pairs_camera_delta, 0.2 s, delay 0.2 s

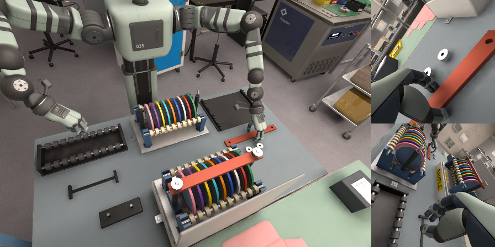R -362 22 659, -9 63 78, 99 17 -3, 13, tips 13 26 104, 20 51 105, 5 52 105, -9 33 55. L 317 52 929, -8 62 78, -41 -73 54, 41, tips 12 -13 104, 20 -66 105, 5 -66 105, -8 -34 55. Base. Camera 734, 9 -63 -77

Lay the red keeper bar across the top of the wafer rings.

R: position x=+0 y=+0 z=+0 thumb thumb_x=+0 thumb_y=+0 thumb_z=+0 index index_x=+0 index_y=+0 index_z=+0 middle middle_x=+0 middle_y=+0 middle_z=+0 ring ring_x=+0 ring_y=+0 ring_z=-1 | L: position x=+0 y=+0 z=+0 rotation rx=+0.0 ry=+0.1 rz=+0.1 grip=-11 thumb thumb_x=+0 thumb_y=-6 thumb_z=+0 index index_x=+0 index_y=+5 index_z=+0 middle middle_x=+0 middle_y=+6 middle_z=+0 ring ring_x=+0 ring_y=+0 ring_z=+0 | base forward=+0 left=+0 turn_left=+0.0
